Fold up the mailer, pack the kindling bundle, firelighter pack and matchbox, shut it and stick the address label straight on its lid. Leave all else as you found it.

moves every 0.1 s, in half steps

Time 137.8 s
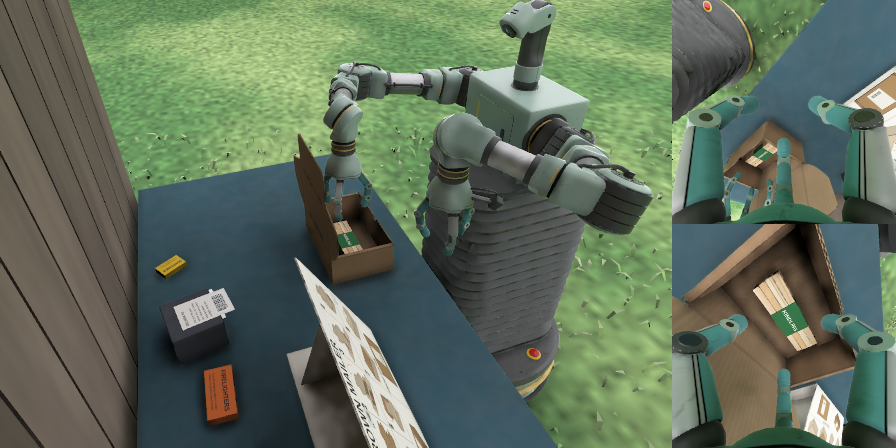C537 R497682514498599490573495432092t500446646i547527646m454527646e507628590 L552664452500600501503501400065t500540647i535480647m465480647e612619418

R522474611505508498500t500497500i502501500m497502500 L611510441498482499500
R522476611505508498500 L609512440498482499500
R520476610507508499500 L608510442498484499500
R520478610508508497500 L608510442500484500500
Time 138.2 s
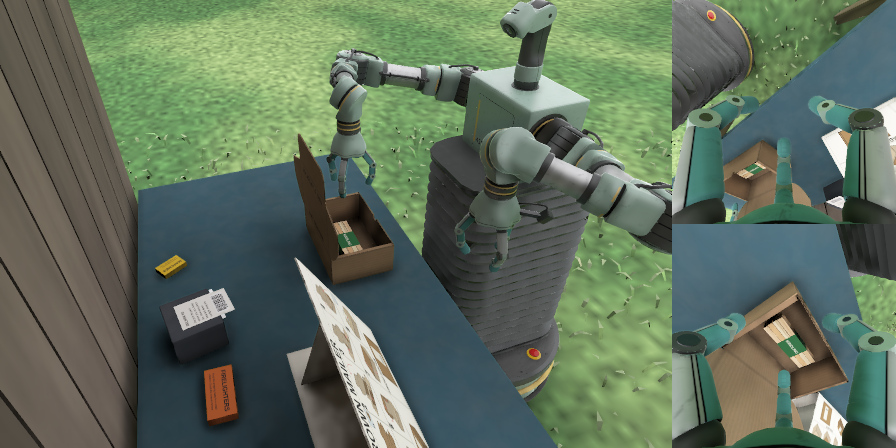C537 R501677533498600493569496428097t500444646i549528646m451528646e506625608 L572666441500600500514500401065t500540647i535480647m465480647e634627414

R520476610508508497500 L609510440498484499500
R521476613506508496500 L609510440499482497500
R519476608505508498500 L604510442499484497500
R515482586505508498500 L582506456501486498500
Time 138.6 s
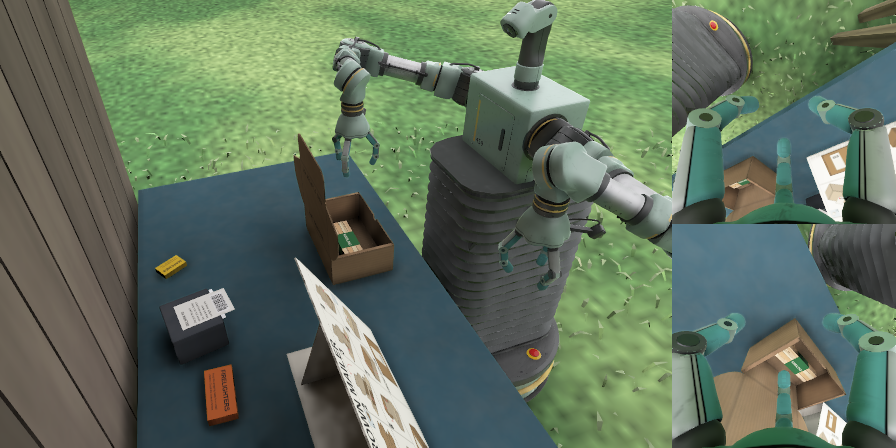C537 R504673553499600497565498424097t500444646i549528646m451528646e508622625 L591669430500600500524500403065t500540647i535480647m465480647e653640416

R512486560 L558504469500490500500
R509490544 L541502477498492499500
R505492537503502499500 L538502480
R507492538503502499500 L537500482499494497500
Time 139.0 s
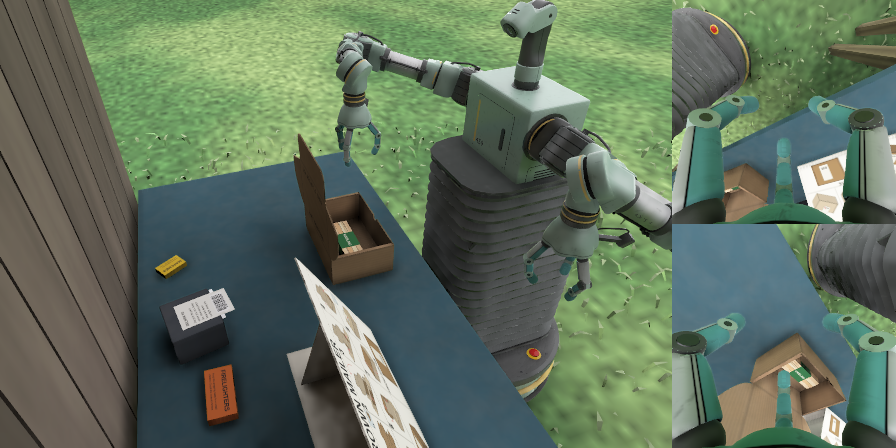C537 R506672563500600499563499423097t500444646i549528646m451528646e511621633 L601670424500600500529500404065t500540647i535480647m465480647e662646418

R508490536503504499500 L536500484
R506492525 L525498489500496500500
hold
hold
